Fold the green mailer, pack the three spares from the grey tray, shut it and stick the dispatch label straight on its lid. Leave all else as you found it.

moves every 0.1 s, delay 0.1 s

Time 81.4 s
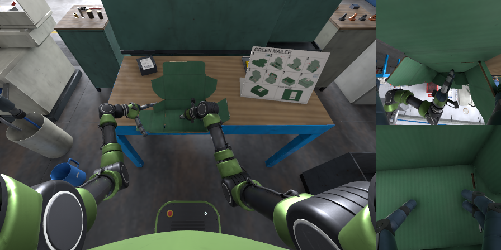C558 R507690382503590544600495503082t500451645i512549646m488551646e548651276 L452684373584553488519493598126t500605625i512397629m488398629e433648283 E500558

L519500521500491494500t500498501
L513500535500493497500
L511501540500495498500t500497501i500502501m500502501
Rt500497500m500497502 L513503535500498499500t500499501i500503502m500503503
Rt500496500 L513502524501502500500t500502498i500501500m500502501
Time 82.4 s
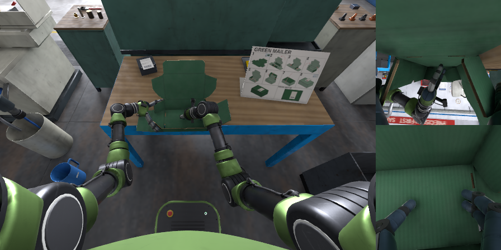C558 R507689382504590544600495503082t500450645i512549646m488550647e548651276 L464684382589545493512492599126t500602627i512399629m488401630e435647286 E500558

L512499494501489494500t500494505i500503502m500503502
L507499504501492496500
Rm500496501 L502498510501496498500t500499501
L499498510t500496503i500502501m500504502
Rt500495500 Li500503502m500505503
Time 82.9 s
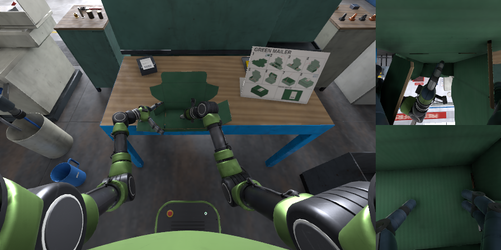C558 R507689382503590544600495503082t500450646i512549646m488550647e548651277 L467683378592538505499490599126t500600629i512403632m488403632e438652276 E500558

hold
R501514498 Lt500497502i500503502m500504503
R501496498
R501474498 Lm500505503
R500452498 Li500502501m500506504
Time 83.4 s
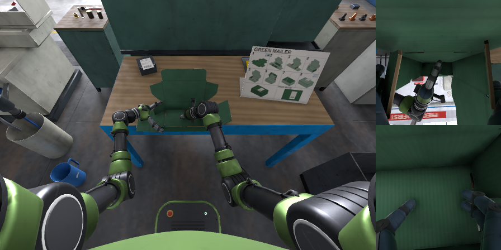C558 R508689381504590543600495503083t500449646i512549646m488548647e548651276 L467683380592538505499489599126t500596632i512407634m488405633e438651277 E500558

R502434499t500502500i500499500m500499499 L501499498501500500500
R512436496501500501500t500503500m500501499 Lt500497501i500503501m500504502
R525443497502500502500t500504500 Lt500497502i500502501
R540453497504500504500t500500499i500499501 Lt500496503i500503502m500504502
R550461496505500505500t500504500i500495500m500497500 Lt500496503i500503502
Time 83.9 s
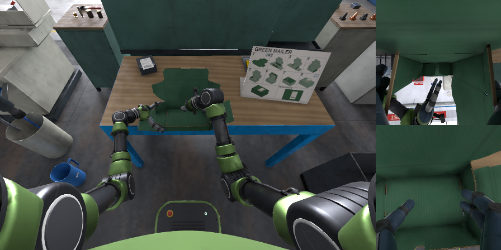C558 R510670380503590543600495503083t500448646i512549646m488547647e548650279 L467683379592538506499489599126t500594633i512410636m488411637e438651275 E500558

R558473493507500505500t500502500i500499500m500501500 Lm500504502
R563483490509500505500t500505500i500497500m500497500 Lt500496502i500503501m500505503
R566490489511500504500t500501500i500502500m500502500 Li500502501
R567494488512501504500
R567495488512501504500t500499500 Lm500505503
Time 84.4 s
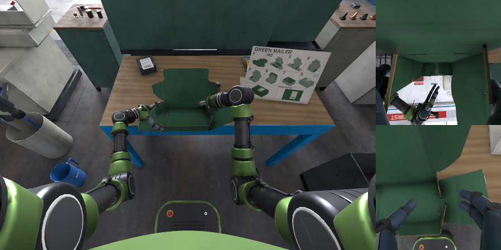C558 R534656378496585553600502503077t500452645i512546647m488546647e556652274 L467683379592538506498489599126t500591635i512414638m488412637e438651275 E500558

R563496488511501503500
R545496491508500502500
R524498495
hold
R502500499
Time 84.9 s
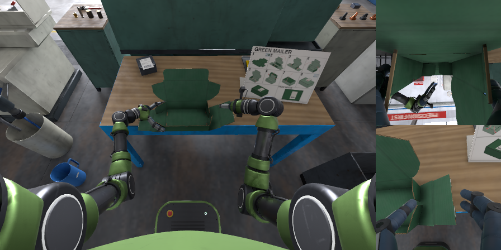C558 R555654374493577564600507503079t500451645i512548647m488548647e561654266 L467683379592538506498489599126t500591635i512414638m488412638e438651275 E500558

Lt500498501
Lm500505503
hold
hold
hold
R499500499
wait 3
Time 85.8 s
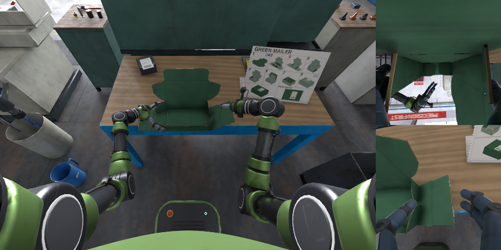C558 R556654374493577564600506503079t500451645i512548647m488548647e561655265 L467683379592538506499489599126t500591634i512414638m488413638e438651275 E500558

R517506493507504499500
R533514488513508498500
R546519483518511497500
R550521482520512497500
R550523483519512497500
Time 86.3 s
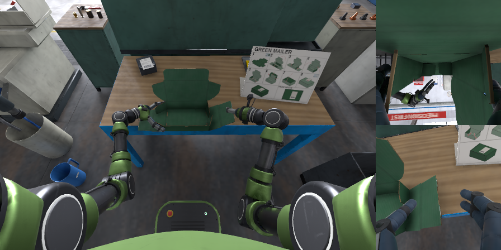C558 R566659371500567574600505496079t500451645i512548647m488548647e560656256 L467683379592538506499489599126t500591634i512414638m488413638e438651275 E500558

R547527484517511497500
R539535487512508497500
R529542490507505498500
R514539493
R500531496
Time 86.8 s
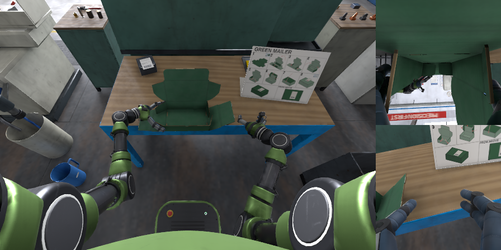C558 R583672367511552585599503485079t500451645i512548647m488548647e555657242 L467683379592538506499489599126t500591634i512414638m488413638e438651276 E500558

R491524498
R486519499
R479510499499499500500
R472500501499497501500
R471488506496491504500
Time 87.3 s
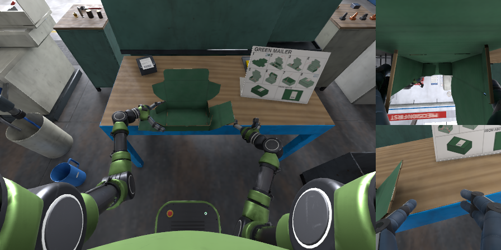C558 R580680366512551585599503485079t500451645i512548647m488548647e553656238 L467683379592538506499489599126t500591634i512414638m488413638e438651276 E500558

R475478511493484507500
R478472515491480508500
R479471517490479508500
R476473516490482507500
R473475515491485506500 Lt500498502
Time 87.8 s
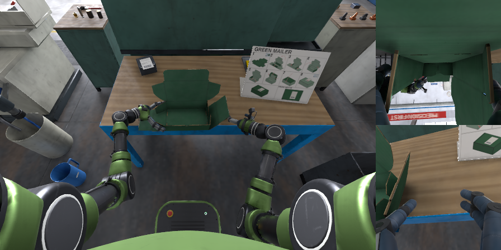C558 R567672371488560579599512506079t500451645i512548647m488548647e558657248 L467683379592538506498489599126t500591634i512414638m488414639e438651275 E500558

R470477513491489505500t500499500
R467479512492491503500
R465482511492495501500 Li500501501
R463485511493497499500 Lt500497502
R462486510494499498500 Lm500503502
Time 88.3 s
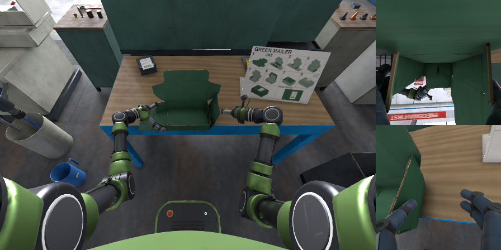C558 R556664376475568569597518518080t500451646i512548647m488548647e562655262 L467683379592538506498489599126t500591635i512414638m488415639e438651275 E500558

R463489508495501498500 Li500501501
R473492505 Lm500504502
R485495502499501499500 Lt500497502i500501501
Lm500503502
Lt500498501i500499499m500502501
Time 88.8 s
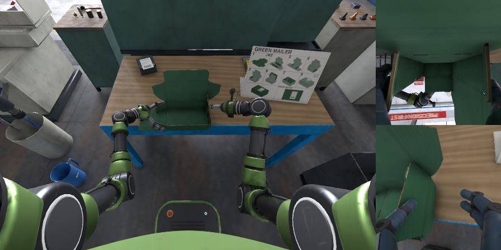C558 R543660379477573565597517516079t500452646i512548647m488548647e560654267 L467683379592538506498489599126t500590635i512415640m488415640e438651275 E500558

Lm500501501
Li500498499m500501500
R497501501500500499500t500499500i500499500m500499500 L501499500t500499501i500498499
R490502504500501498500t500500499 L503500500m500501500
R484504507500502497500t500502500i500498500 L505500500
R480505509500503496500t500508500i500494500m500494500 L507500501
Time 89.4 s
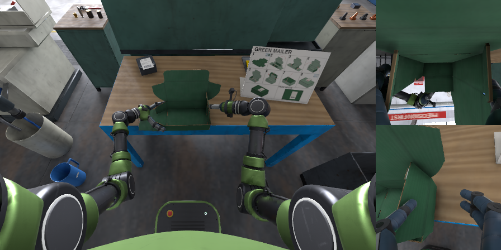C558 R542660380477573565597516516079t500452646i512547647m488548647e560654267 L467683379592538506498489599126t500591635i512414639m488415639e438651275 E500558

R480507509500503495500t500500501i500499500m500498500 L507499501m500500501
R480509508501504495500 L507499501
R484509505501503496500t500493500 L506499500m500501501
R489507502t500493500i500501500
R495503500500501499500
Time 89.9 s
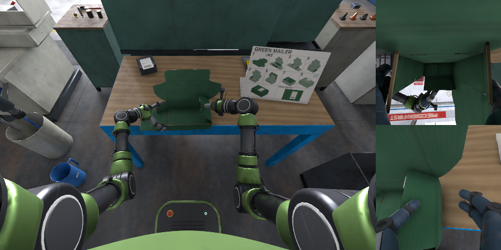C558 R534664384485574566599509512071t500457646i512545647m488545647e557654268 L469683380592538506498489599126t500591635i512413638m488413639e439651276 E500558

Rt500495500
Rt500496500
hold
hold
Lt500494504i500503502m500504502
Rt500497499
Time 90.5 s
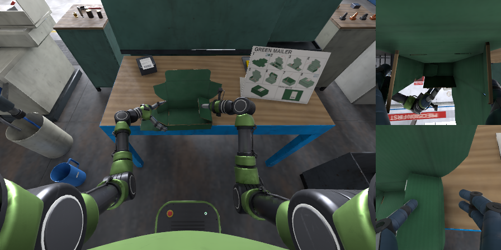C558 R533664384486574566599509511075t500453646i512545647m488545647e557654268 L470683380592538506498489599126t500591635i512413638m488413639e439651276 E500558

Lm500505502
Lt500495503i500502501
Rt500498500
Rt500499500
hold
Lt500497502i500503502m500503502
R500501500t500503501i500498500m500499500 Li500504502
R501502502500500499500t500507501i500496500m500496500
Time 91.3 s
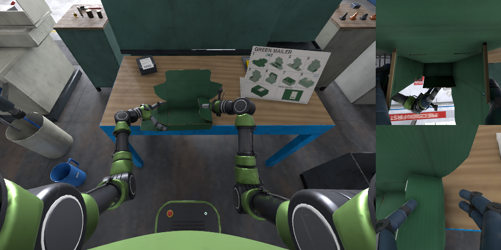C558 R533664384486574566599509511076t500452645i512545647m488545647e557654268 L470683380592538506498489599126t500590636i512417641m488414639e439651275 E500558

R502504504500500498500t500510500i500493500m500493500 Lt500495503i500504502m500504502
R502505505500501498500t500501500i500501500m500501500
R501509505501502497500t500500499i500499500m500499500 Lm500503502
R497515505502504495500t500497500m500501500
R494520506502506493500t500503500i500498500m500498500
